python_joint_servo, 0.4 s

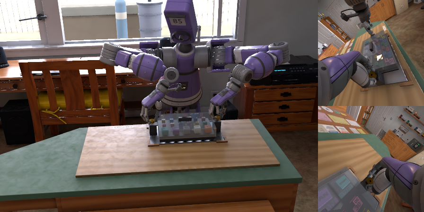R joints 148 38 -116 122 84 -105 150, 455 -197 940, 0 0 -100, 31 -95 0, 17, tips 15 30 124, 23 63 125, 6 61 125, -10 43 56. L joints 142 57 -111 118 109 -45 -18, 458 104 941, 1 -1 -100, -31 95 -1, 17, tips 15 -31 124, 24 -64 125, 6 -62 125, -11 -43 56. Torso joints 351. Base. Camera 1840 -243 1633, -91 5 -41, 7 100 -2
right.servo_j([2.577, 0.669, -2.017, 2.134, 1.470, -1.826, 2.614])
right.gripper.move(0.017)
right.move_thumb(0.015, 0.030, 0.124)
right.move_index(0.023, 0.063, 0.125)
right.move_middle(0.006, 0.061, 0.125)
right.move_ring(-0.010, 0.043, 0.056)
left.servo_j([2.486, 0.989, -1.936, 2.060, 1.904, -0.792, -0.320])
left.gripper.move(0.017)
left.move_thumb(0.015, -0.031, 0.124)
left.move_index(0.024, -0.064, 0.125)
left.move_middle(0.006, -0.062, 0.125)
left.move_ring(-0.011, -0.043, 0.056)
torso.move(0.351)
base.move(0.000, 0.000, 0.000)

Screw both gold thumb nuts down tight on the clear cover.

right.servo_j([2.581, 0.667, -2.010, 2.123, 1.479, -1.829, 2.604])
right.gripper.move(0.004)
right.move_thumb(0.015, 0.032, 0.123)
right.move_index(0.023, 0.062, 0.125)
right.move_middle(0.006, 0.060, 0.124)
left.servo_j([2.494, 0.988, -1.936, 2.066, 1.906, -0.803, -0.306])
left.gripper.move(0.003)
left.move_thumb(0.015, -0.033, 0.124)
left.move_index(0.023, -0.063, 0.125)
left.move_middle(0.006, -0.061, 0.125)
